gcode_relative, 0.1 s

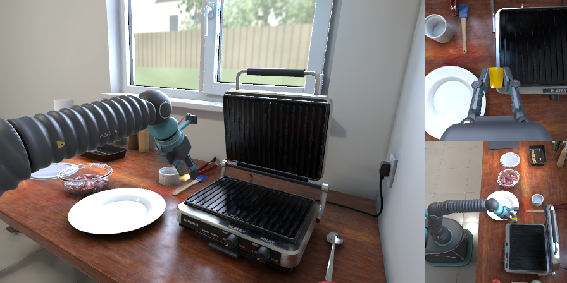R 718 -41 911, 57 -1 -82, -3 -100 0, 29. Camera 165 -421 1170, 85 47 -24, 49 -87 5

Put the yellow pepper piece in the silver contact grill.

G91 G1 X9.5 Y-20.4 Z0.2 A0.0 B0.0 C0.0 S27.5
